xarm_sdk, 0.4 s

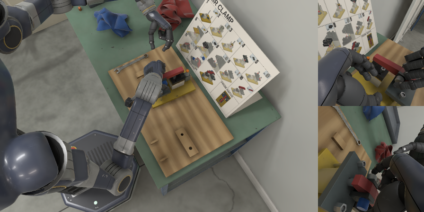R 493 17 135, 53 -3 -85, 7 100 0, 55, tips 15 -1 125, 15 94 125, 6 43 74, -10 40 66, -21 39 60. L 543 127 170, -49 -59 -64, -77 64 0, 30, tips 15 -25 124, 24 -69 126, 7 -69 125, -10 -41 66, -21 -39 59. Base. Camera 267 -411 1049, 16 33 -93, 88 -48 -2
right.set_servo_cartesian([493.0, 17.1, 134.9, 179.9, 31.8, 176.1])
right.set_gripper_position(486)
right.move_thumb(14.7, -1.1, 124.6)
right.move_index(15.1, 94.2, 125.2)
right.move_middle(6.1, 43.4, 73.8)
right.move_ring(-9.8, 40.0, 65.5)
right.move_little(-21.0, 38.9, 59.6)
left.set_servo_cartesian([543.3, 127.5, 169.7, 179.9, -50.3, -129.7])
left.set_gripper_position(262)
left.move_thumb(14.5, -24.6, 124.5)
left.move_index(23.9, -69.5, 125.6)
left.move_middle(6.8, -68.9, 125.1)
left.move_ring(-10.1, -40.6, 66.0)
left.move_little(-21.2, -38.8, 59.4)
base.move(0.0, 0.0, 0.0)

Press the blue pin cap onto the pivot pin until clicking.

right.set_servo_cartesian([473.4, 13.2, 167.3, 179.8, 31.9, 176.1])
right.set_gripper_position(485)
right.move_thumb(14.7, -1.0, 124.6)
right.move_index(14.8, 95.0, 125.5)
right.move_middle(6.1, 43.3, 73.3)
right.move_ring(-9.8, 40.1, 65.7)
right.move_little(-20.7, 38.8, 59.6)
left.set_servo_cartesian([527.4, 112.0, 154.8, 176.2, -60.0, -115.6])
left.move_thumb(14.5, -24.7, 124.5)
left.move_index(23.8, -69.9, 125.6)
left.move_ring(-10.2, -40.6, 65.4)
left.move_little(-20.9, -38.8, 59.4)
base.move(0.0, 0.1, 0.0)
